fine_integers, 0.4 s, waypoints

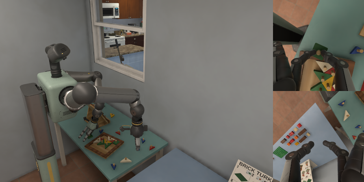R 299 -542 344, 0 -1 -100, 50 87 -1, 24, tips 0 -21 145, 23 103 129, 0 20 147, -23 103 129. L 253 65 86, -23 30 -93, 90 44 -8, 11, tips 0 15 145, 23 -98 133, 0 -13 147, -23 -94 136. Base. Camera -247 -1268 1091, 55 73 -41, 80 -59 1
29858,-54178,34432,8124,30330,-124,2373,0,-2150,14457,2303,10270,12914,0,1993,14666,-2303,10270,12915,25291,6504,8646,-14881,-23408,-1907,1053,0,1509,14498,2303,-9799,13333,0,-1315,14664,-2303,-9381,13576,0,0,0

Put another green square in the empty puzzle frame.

29868,-54246,34409,8125,30335,-104,2423,0,-2177,14468,2303,10267,12928,0,2029,14676,-2303,10266,12929,24823,-851,8072,-12063,-24918,-1284,0,0,1314,14422,2303,-9857,13281,0,-1023,14554,-2303,-9467,13536,4,-20,-4
